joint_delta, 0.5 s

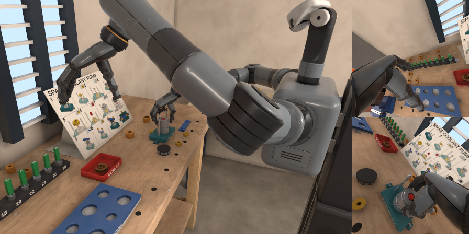R joints 61 64 -64 113 65 -52 29, 599 -100 82, 0 1 -100, 79 62 0, 50, tips 16 13 124, 27 81 125, 6 79 125, -13 42 57. L joints 95 104 -64 94 -98 93 -132, 516 416 373, 0 0 -100, -79 -61 0, 96, tips 17 13 122, 29 -106 123, 6 -107 125, -18 -107 121. Torso joints 685. Base. Camera 68 860 588, 40 -82 -41, -89 -45 5

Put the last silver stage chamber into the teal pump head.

R497497498497494503501501t500499500i500501500m500501500r500499500 L500499500500500500500500 B500500500
